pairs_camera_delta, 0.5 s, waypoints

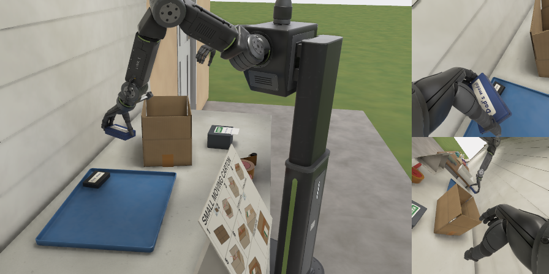R -2 -375 1862, -33 92 19, -46 1 -89, 70, tips 13 -2 104, 17 80 105, 4 81 105, -10 82 102, -23 82 89. L -310 -24 1324, -2 92 39, 84 23 -49, 81, tips 13 18 100, 18 -91 102, 4 -91 105, -10 -91 102, -24 -86 87. Base. Camera 746, 1 -92 -40

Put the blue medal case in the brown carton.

R: position x=+0 y=+0 z=+0 thumb thumb_x=+0 thumb_y=+0 thumb_z=+0 middle middle_x=+0 middle_y=+0 middle_z=+0 ring ring_x=-1 ring_y=+1 ring_z=+0 little little_x=+0 little_y=+1 little_z=+0 | L: position x=+34 y=-86 z=+124 rotation rx=+0.0 ry=+17.1 rz=+7.5 thumb thumb_x=-4 thumb_y=-23 thumb_z=+5 index index_x=-1 index_y=+21 index_z=+4 middle middle_x=+0 middle_y=+19 middle_z=+2 ring ring_x=+0 ring_y=+11 ring_z=+2 little little_x=+0 little_y=+0 little_z=+1 | base forward=+0 left=+0 turn_left=+0.0
